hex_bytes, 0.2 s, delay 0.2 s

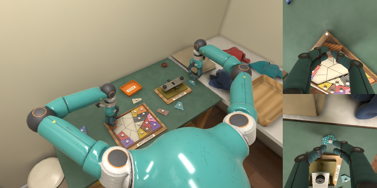R 348 821 926, 3 100 -4, 67 -5 -74, 16, tips 0 -17 145, 12 16 146, -12 16 147. L -162 841 577, -1 100 -4, 30 5 95, 8, tips 0 13 145, 12 -12 147, -12 -12 147. Base. Camera 882, -1 73 68, 100 1 0

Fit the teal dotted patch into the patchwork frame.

800800800800800800DE98008008008008008008008008008027EF6D8800800800FFF8007F27FB80080D7FB80080C7FC800800800
